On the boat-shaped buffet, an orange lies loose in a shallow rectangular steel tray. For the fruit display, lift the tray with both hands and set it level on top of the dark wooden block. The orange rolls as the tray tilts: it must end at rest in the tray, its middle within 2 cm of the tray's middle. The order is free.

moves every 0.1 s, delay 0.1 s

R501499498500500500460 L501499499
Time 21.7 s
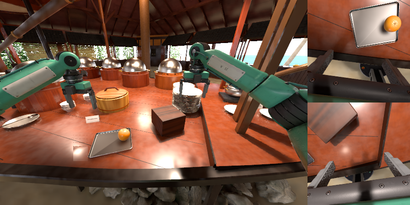C525 R550552379500600500600500492110e605536313 L413560362500600500600500492110e362546295

R497502498501499500460 L504501499
R491507498501498500460e499496499 L507505500501499500500e503499502
R483515497502497500460e499490497 L513512502503497500500e502496501
R474523495504496500464e498487496 L520518504504495500500e503498503
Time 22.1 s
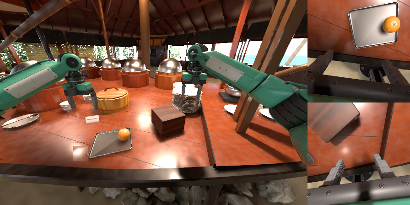C525 R547555379501600501600500494057e605535313 L415562363500600501600500494110e362546295

R467529494505494500500e495494500 L525524506504494500500e505503508
R464532494505493500500e492505505 L529528507505494500500e507507511
R462534494505493501500e490512509 L531530508506493500500e508507512
R461535494505494501500 L532531508506493500500
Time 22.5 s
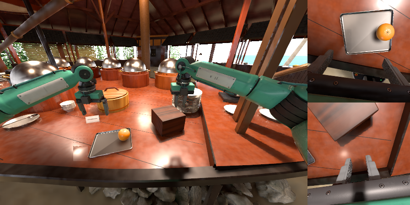C525 R533568377501600508600499503031e603532313 L426573366500600508600500503110e363546297

R462533494505494501500 L531530508505493500500
R462533493505493501500 L531530507505494500500
R462533494506493501500 L530530507506493500500
R462534494506493501500 L530531507506493500500
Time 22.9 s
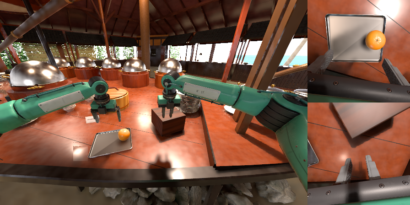C525 R516583374499599515599500513031e598538317 L439587370498599515599500513110e368550303

R464534494505494501500 L527530508505494501500
R467534494504494502500 L523528507505495501500
R472531495504494502500 L519525506504495501500
R479527496504495501500 L513521505503496500500
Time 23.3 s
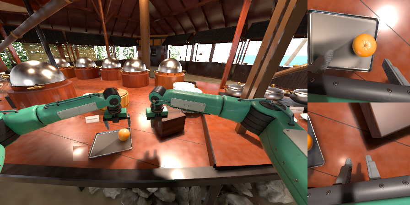C525 R500599372495598521597500522031e590545321 L449601374495597522597500523110e374554310

R486522497503496501500 L508515504503497500500
R493515498502498501500 L504511502502498500500
R498509498 L503506500501499500500
R500503498501499500500
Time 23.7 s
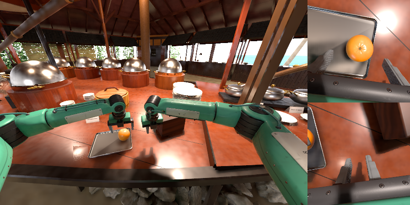C525 R495607371493597525596500527031e586550323 L452607376493597524596500527110e377558313

L501499499
hold
hold
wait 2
R502498499 L501498498
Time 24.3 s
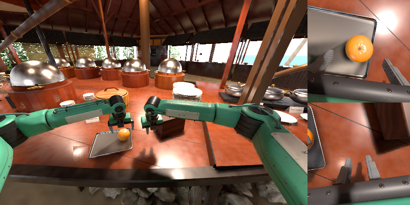C525 R495608371493597525596500527031e586551323 L452608376493597525596500527110e377558313

hold
hold
L501499499
L501504501501499501500
L500511504
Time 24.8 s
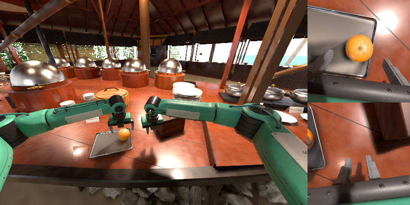C525 R495608371493597525596500527031e586551323 L452608376493597525596500527110e377558313

L499520506
L498526508
L498526507
L499521506500500500487
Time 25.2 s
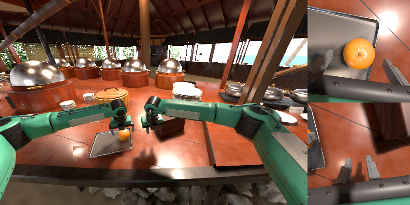C525 R495608371493597525596500527031e586551323 L451616379492597525596500528110e378562314

R501498498 L500515503
L500509501
L500503500
R501499499
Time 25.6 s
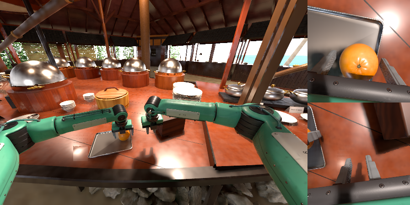C525 R495607371493597525596500527031e586551323 L451623381492597525596500528097e378565314

hold
L501499499500500500473
hold
hold
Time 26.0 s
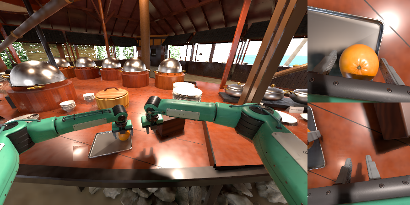C525 R495607371493597525596500527031e586551323 L451624381492597525596500528082e378565314

hold
hold
L501499499501500500496
hold
L500499499500500500500
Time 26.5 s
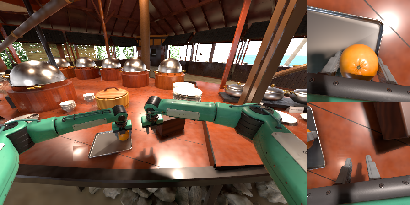C525 R495607371493597525596500527031e586551323 L451624381493596526596500528072e378566314

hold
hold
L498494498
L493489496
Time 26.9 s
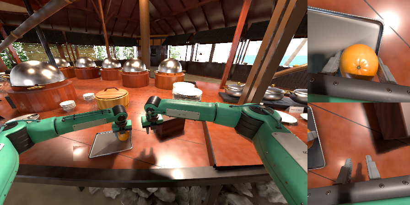C525 R495607371493597525596500527031e586551323 L451624381493597525596500528072e378566314

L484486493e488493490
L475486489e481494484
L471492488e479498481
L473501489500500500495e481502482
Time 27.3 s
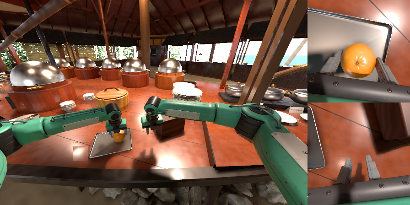C525 R495608371493597525596500527031e586551323 L442619378493596526596500528076e372564309

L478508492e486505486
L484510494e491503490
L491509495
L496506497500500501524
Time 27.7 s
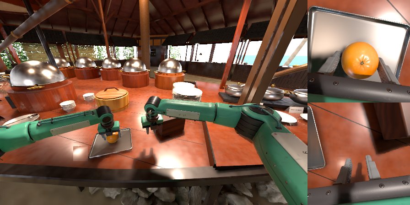C525 R495607371493597525596500527031e586551323 L434622375493596525596500528080e366564302

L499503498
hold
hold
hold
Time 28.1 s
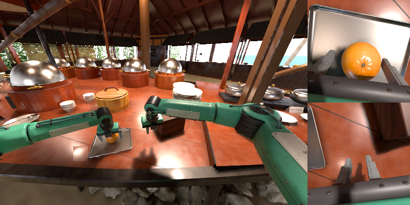C525 R495607371493597525596500527031e586551323 L433624375493596525596500528103e365565301

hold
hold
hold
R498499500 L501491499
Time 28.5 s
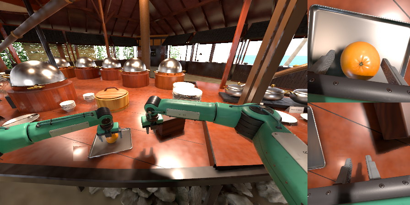C525 R495607371493597525596500527031e586551323 L433623375492596525596500528103e365565301

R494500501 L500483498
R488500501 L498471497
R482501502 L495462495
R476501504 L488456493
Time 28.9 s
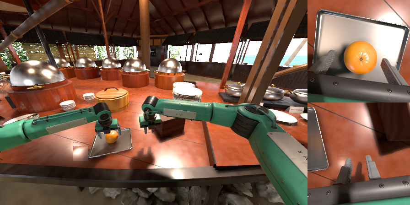C525 R491608372493597525596500527031e583551324 L432615374493596525596500527103e364562301

R472502505 L480457492
R469503505 L470463490e486490481
R469504506 L463474488500500500460e482492474
R470505506500501501500 L459491488500500500460
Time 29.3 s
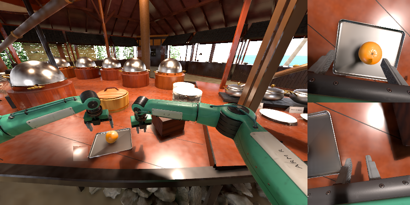C525 R478609374493597525596500527031e571552325 L422598370493596526596500527103e359558294

R473506505 L460507489499500500460
R477506504 L470524491499500500460
R482507503 L482535494500500501474
R487508502 L491535496
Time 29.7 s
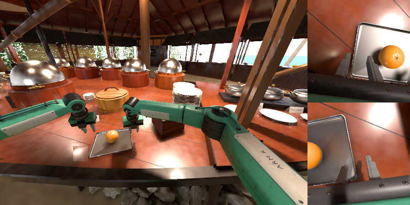C525 R467612377493597525596500527031e559555326 L407604367493597525596500527030e352559282

R491508501 L497528498
R495507500 L499520498
R499504500500500500500 L500513498
R500502499
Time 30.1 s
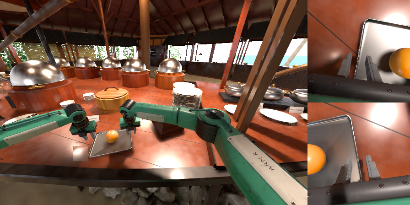C525 R463616377493597525596500527031e553557325 L405615366492597525596500527030e351563279

L501500499
L501499499
hold
R501499499 L501500500
R500504498 L500503503
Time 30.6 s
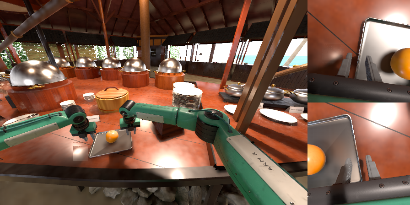C525 R463616377493597525596500527031e553557325 L405616366492596525596500527030e351564279

R499510498 L500508507
R498516498500499500500 L499514509500500499500
R499519499 L499517508e503502507
R500517499 L500516505e503501506
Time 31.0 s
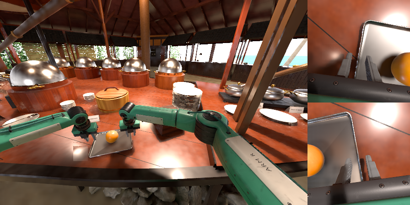C525 R462620377493597525596500527031e552560325 L404620369493597525596500527030e351565281

R501512498 L501513502
R501509498 L501509500
R501506499 L501505500
hold
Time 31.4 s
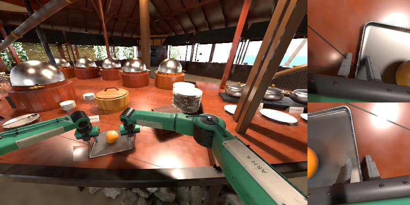C525 R462627377493597525596500527031e552563325 L404627371493597525596499527030e352566282

hold
R501499499500500500469 L500500499500500500470
hold
hold
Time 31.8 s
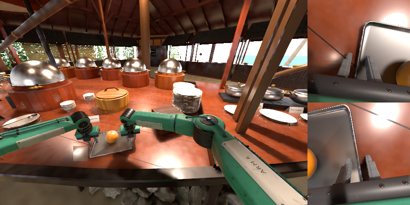C525 R462628377493597525596500528027e551564326 L404628371494597525596499527027e352566282

hold
R500498499 L501501499
hold
hold
